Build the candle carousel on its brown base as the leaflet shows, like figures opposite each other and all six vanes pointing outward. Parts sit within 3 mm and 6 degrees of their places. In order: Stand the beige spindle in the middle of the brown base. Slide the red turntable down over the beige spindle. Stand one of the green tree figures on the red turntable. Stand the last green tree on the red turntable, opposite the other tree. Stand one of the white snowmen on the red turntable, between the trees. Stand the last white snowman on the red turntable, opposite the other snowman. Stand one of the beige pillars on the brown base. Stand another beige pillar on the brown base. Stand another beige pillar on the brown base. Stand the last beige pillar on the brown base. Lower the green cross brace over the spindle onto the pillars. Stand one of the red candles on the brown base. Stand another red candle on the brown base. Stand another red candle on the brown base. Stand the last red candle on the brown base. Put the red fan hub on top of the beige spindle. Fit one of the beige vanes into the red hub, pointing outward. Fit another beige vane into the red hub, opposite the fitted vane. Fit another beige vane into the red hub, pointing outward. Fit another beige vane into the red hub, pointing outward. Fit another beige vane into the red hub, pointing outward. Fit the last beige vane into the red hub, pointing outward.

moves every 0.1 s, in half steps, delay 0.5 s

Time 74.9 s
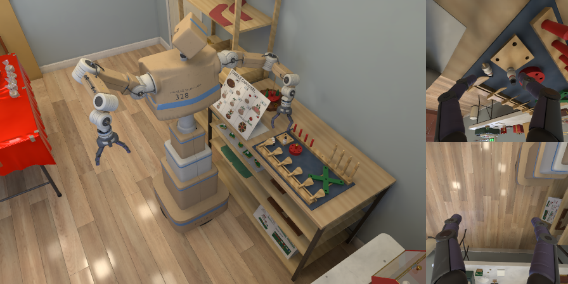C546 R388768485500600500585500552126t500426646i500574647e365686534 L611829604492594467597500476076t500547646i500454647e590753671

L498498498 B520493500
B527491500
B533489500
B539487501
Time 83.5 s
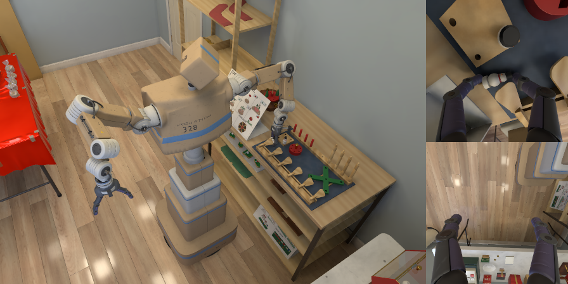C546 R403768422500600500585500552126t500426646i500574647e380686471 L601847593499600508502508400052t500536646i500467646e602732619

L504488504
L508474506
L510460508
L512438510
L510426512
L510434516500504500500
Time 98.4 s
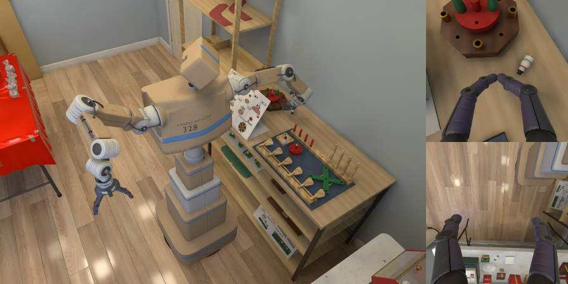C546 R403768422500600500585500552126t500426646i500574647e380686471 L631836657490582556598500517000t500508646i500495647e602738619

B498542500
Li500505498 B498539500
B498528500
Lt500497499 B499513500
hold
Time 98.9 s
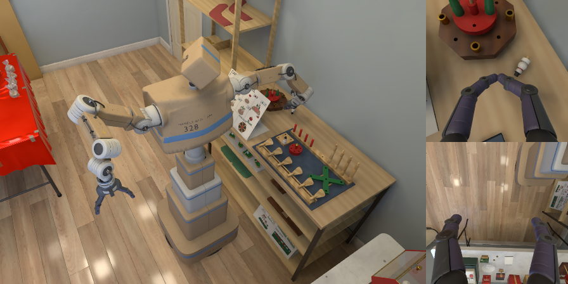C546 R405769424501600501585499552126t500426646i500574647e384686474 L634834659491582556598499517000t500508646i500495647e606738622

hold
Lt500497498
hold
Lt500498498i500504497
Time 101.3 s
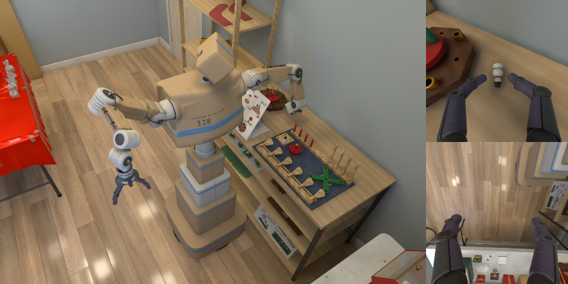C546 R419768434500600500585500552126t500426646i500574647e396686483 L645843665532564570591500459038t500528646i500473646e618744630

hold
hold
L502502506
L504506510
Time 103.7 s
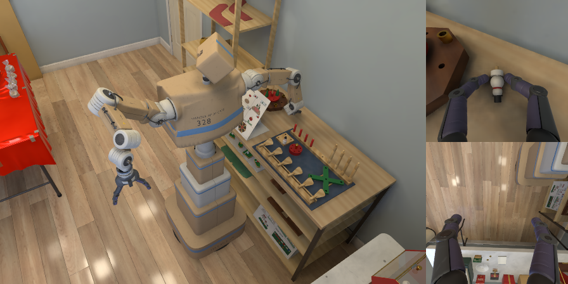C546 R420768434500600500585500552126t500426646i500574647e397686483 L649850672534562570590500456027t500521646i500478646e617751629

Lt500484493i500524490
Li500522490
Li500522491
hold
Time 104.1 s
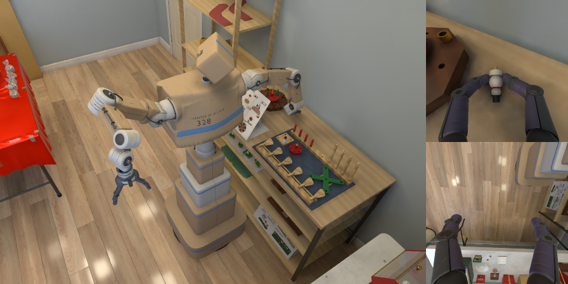C546 R420768434500600500585500552126t500426646i500574647e397686483 L649850672534562570590500456020t500517646i500480647e617751629

hold
L498492500
L498486500498498500500
L496474502498494502500
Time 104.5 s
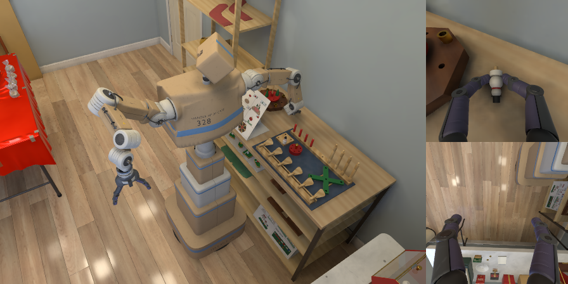C546 R420768434500600500585500552126t500426646i500574647e397686483 L649850672534562570590500456016t500515645i500482646e617751629

L494466504494486502500
L492458506488472504500
L490458506484460506500
L486462510478446506500
L484468512474438504500
L482470514472432500500
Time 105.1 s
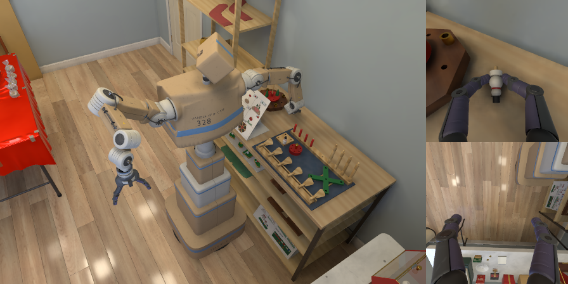C546 R420768434500600500585500552126t500426646i500574647e397686483 L648848672533563571591500458016t500515645i500482646e618748630

L480472514470432498500
L480474514470432494500
L478476514472430492500
L478476516474430488500
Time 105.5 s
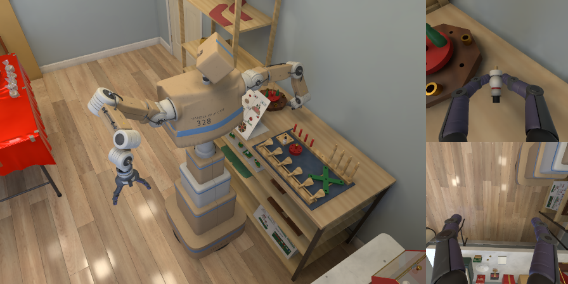C546 R420768434500600500585500552126t500426646i500574647e397686483 L646840674513571569598500483016t500515645i500482646e618740631

L478478516476432484500
L478480516476432480500
L476480514478434478500
L474480514482434478500
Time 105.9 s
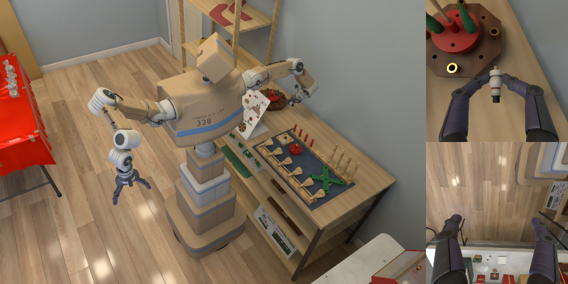C546 R420768434500600500585500553126t500426646i500574647e396686483 L642836676485584553596499529016t500515645i500482646e618735632

L472482514484432476500e454468552
L472486512488432474500e444468558
L470490512490432472500e436466558
L470488514494432470500
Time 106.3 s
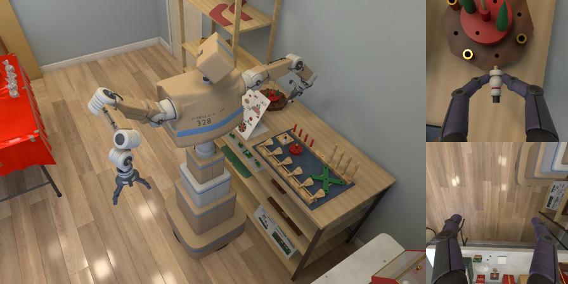C546 R420768434500600500585500552126t500426646i500574647e396686483 L638832678475593527571499571016t500515645i500482646e616731635

L472490512498434470500
L472490512502432472500
L474492510504434472500
L474492508508434472500
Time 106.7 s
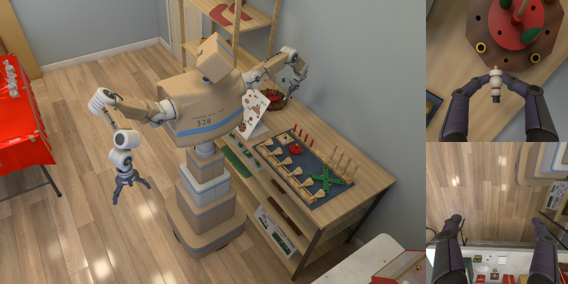C546 R420768434500600500585500552126t500426646i500574647e397686483 L633830680483598506531499595016t500515645i500482646e608724644

L474494508512434474500
L476496508516432476500
L478498506518434478500
L478498506520434480500
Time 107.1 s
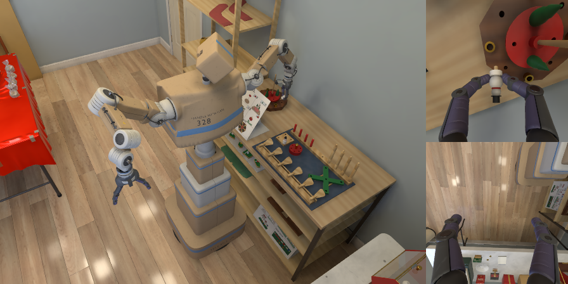C546 R419768434500600500585500552126t500426646i500574647e397686483 L628828683503600501482499598016t500515645i500482646e594718655

L478500506522432482500
L480502506524434486500
L480506506526432490500
L480508508528432494500
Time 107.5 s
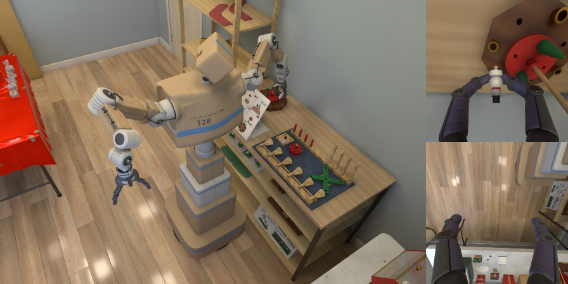C546 R419768434500600500585500552126t500426646i500574647e397686483 L623828685518597514439500579016t500515645i500482646e580714661

L482510508528434496500
L484510508528440498500
L486510508524446502500
L490506504516462502500
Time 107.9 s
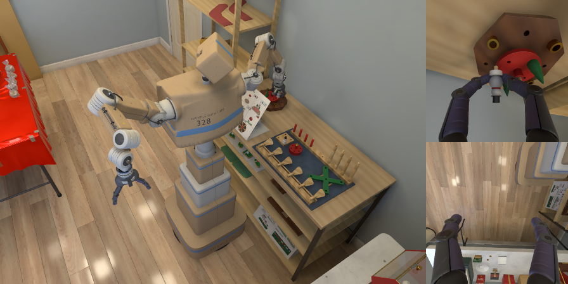C546 R419768434500600500585500552126t500426646i500574647e397686483 L619828687518591538409500543016t500515645i500482646e578716662

L494502502510478502500
L494500502506488502500
L496500502504492502500
hold
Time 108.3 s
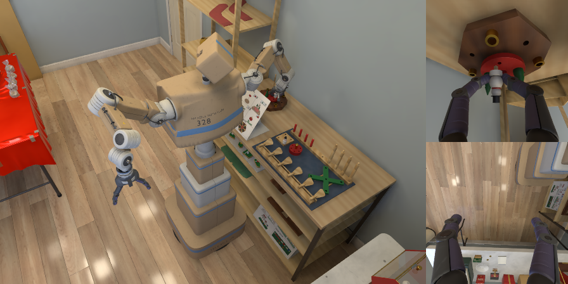C546 R419768434500600500585500553126t500426646i500574647e397686483 L615830689500581558400501498016t500515645i500482646e592724657

hold
hold
hold
hold
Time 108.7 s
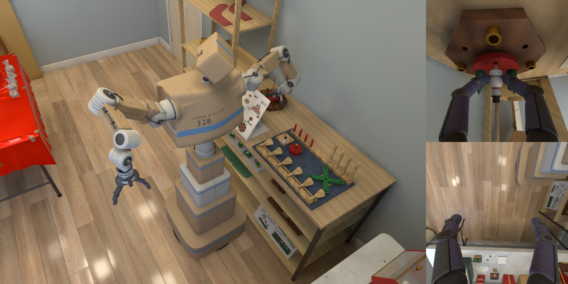C546 R420768434500600500585500552126t500426646i500574647e397686483 L613831690487576563402500480016t500515645i500482646e599730653

hold
Li500523490
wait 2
L498500502502500500500
L498504502504500498500
L500508500504500498500
L500508500
L500508500
L498508500
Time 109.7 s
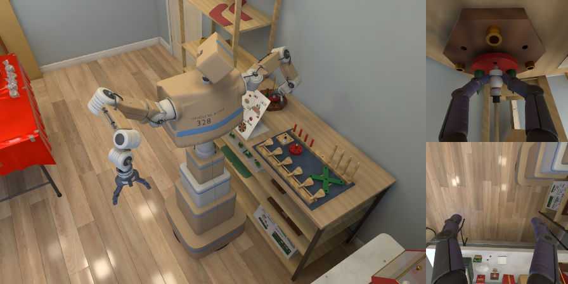C546 R420768434500600500585500552126t500426646i500574647e397686483 L613831689486576564402500478016t500515645i500482646e601730652

L498508500
L498508502
L498508500
L498508500
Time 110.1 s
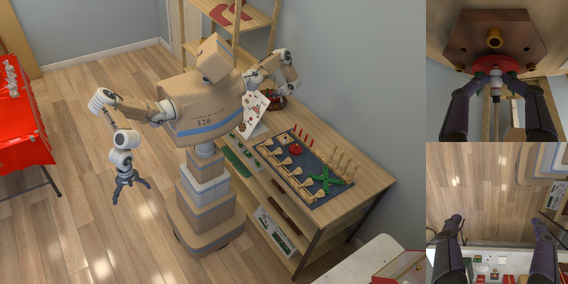C546 R420768434500600500585500552126t500426646i500574647e397686483 L613833690486574566402501478016t500515645i500482646e602732651

hold
hold
hold
L498500502
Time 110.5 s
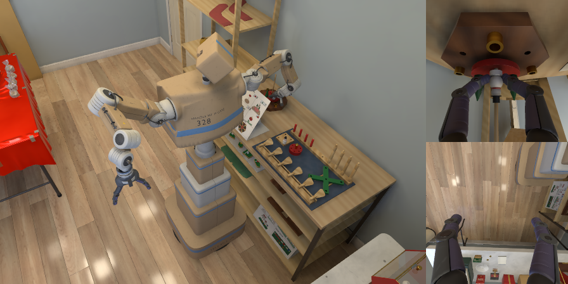C546 R420768434500600500585500552126t500426646i500574647e397686483 L613835690486574566402501478016t500515645i500482646e604733649

hold
Lt500493498i500512496
Lt500501500i500501500
Lt500502500i500498500
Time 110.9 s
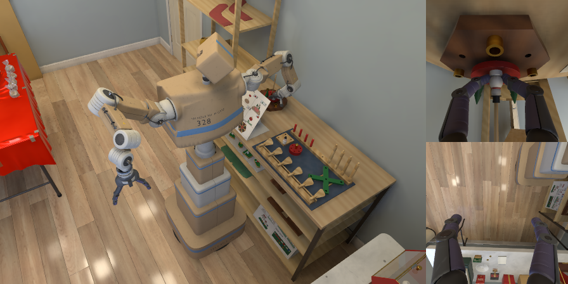C546 R420768434500600500585500552126t500426646i500574647e397686483 L613836690486574566402501478016t500515645i500482646e604734649

Lt500504500i500496500
Lt500512500i500489500
Lt500521500i500481500
Lt500516500i500486500
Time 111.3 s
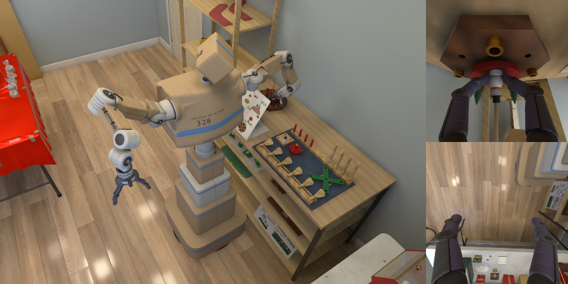C546 R419768433500600500585500552126t500426646i500574647e397686483 L613836690486574566402501478017t500515646i500482646e605734649

Lt500508500i500493500
hold
hold
L500496498
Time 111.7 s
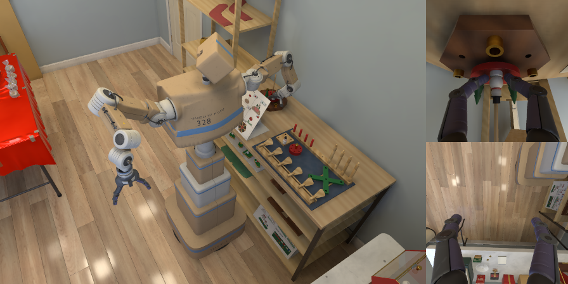C546 R420768434500600500585500552126t500426646i500574647e397686483 L613837690486574565402501478032t500524646i500475646e605734649

L500492494
L500484490
L502476484
L504472478
L504470476
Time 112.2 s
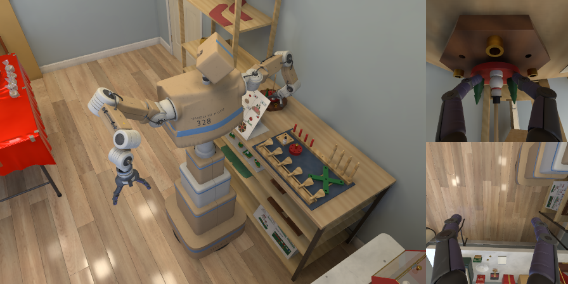C546 R420768434500600500585500552126t500426646i500574647e397686483 L613837690486574565402501478055t500536646i500465646e605734649

L502474480
L500480486
L500490492
hold
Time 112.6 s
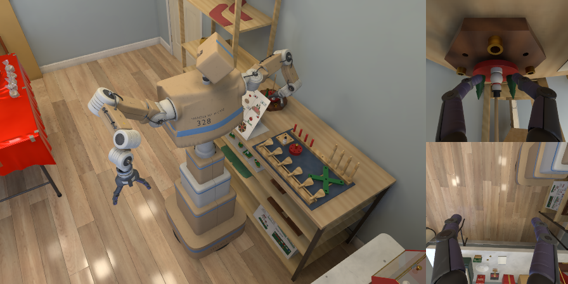C546 R420768434500600500585500552126t500426646i500574647e397686483 L614833687486575565402501478055t500536646i500465646e604733649

hold
hold
B502497500
B510487499
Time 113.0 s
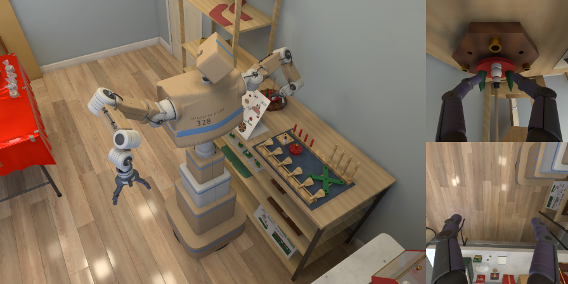C546 R420768434500600500585500552126t500426646i500574647e397686483 L615829683486574565402501478055t500536646i500465646e603731650

B519473497
B526463496
B528460496
B527462497
L502500504 B520471497
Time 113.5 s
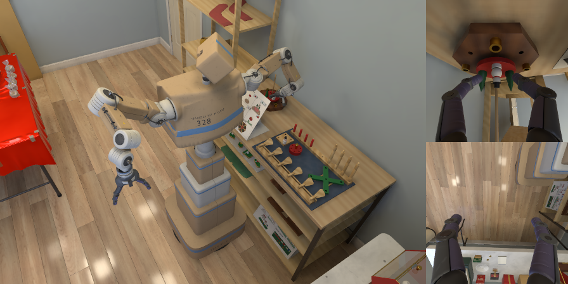C546 R419768434500600500585500552126t500426646i500574647e397686482 L615829683486574565402501478055t500536646i500465646e603731650

B510486498
hold
hold
L502500502500500500500
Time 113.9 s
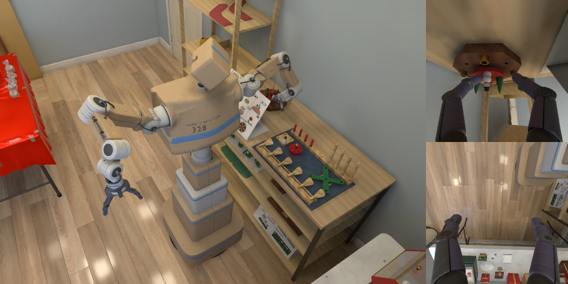C546 R411768419500600501586499552126t500426646i500574647e389687468 L609828666487574566402502479055t500536646i500465646e597730634

hold
hold
hold
L498500502
